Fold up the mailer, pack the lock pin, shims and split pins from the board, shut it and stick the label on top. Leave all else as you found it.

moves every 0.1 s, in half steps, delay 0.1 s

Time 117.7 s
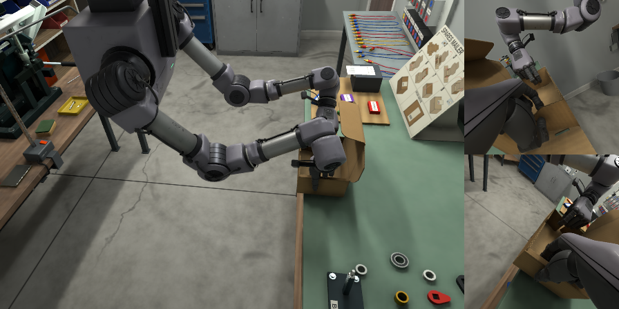C542 R554694425500599488518512598009t514542626i522567624m505565623r488543554l472541551e478663423 L564695473483596476509525596000t515464608i521450609m505455563r488457556l472460550e497658509

hold
hold
L494512501
R493544496e500512482 L494518501e498510502
R493554496e500520482 L494526501e498518502
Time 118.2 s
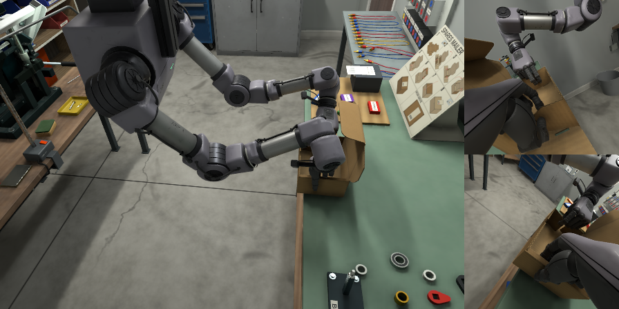C542 R554694425501599487518512598010t514541626i522567624m505565623r488543553l472541551e478664423 L564695473483596476510525596000t516464608i521450609m505455563r488457556l472460550e497658509

R491558496e500522482 L492530500t501493497i500507496l500500501e498522502
R496500499500500500500e500498500 L496500499500500502500e502496500
hold
hold
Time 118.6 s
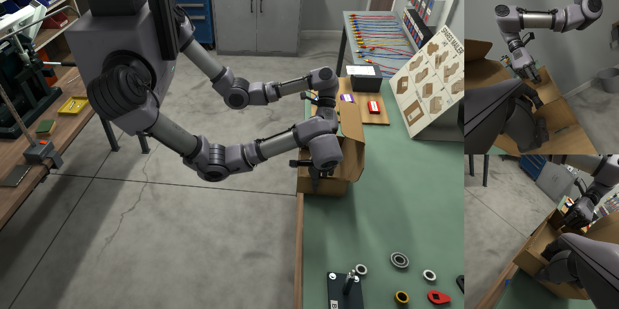C542 R554693425505599486517513598007t515545625i522567624m505566623r488543555l472541551e478666425 L564695473485596477510525596000t515464608i521450609m505455563r488457556l472460550e497660509

Rm500498500
Rm500499500
hold
Rt503519493
R496512499506504511500t503520492m500498499
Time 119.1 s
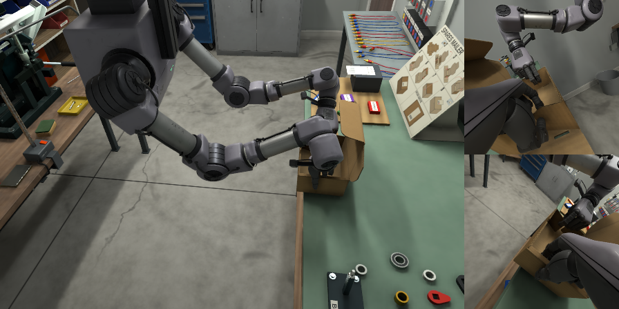C542 R554693425504599487517513598007t514545625i522567624m505566623r488544555l472541551e478665425 L564695473484596476510525596000t514464608i521450609m505455563r488457556l472460551e498659509

R494520499510506519500
R492530498509506516500m500499500
R492542498i500499500
R492552498
